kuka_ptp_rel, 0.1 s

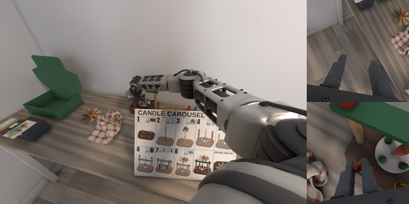R joints 79 32 -99 52 -107 49 40, 675 -300 110, 49 -8 -87, -17 -99 0, 13. L joints 114 74 -72 130 93 -98 -124, 380 279 432, 56 0 -83, 0 -100 0, 40. Torso joints 472. Base. Head -36 37. Camera 110 -51 559, 64 -47 -61, -59 -81 0

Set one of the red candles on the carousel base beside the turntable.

R: PTP_REL {A1 -0.24, A2 -0.23, A3 0.06, A4 -0.57, A5 0.12, A6 -0.24, A7 -0.33}
R: GRIP(0.0)
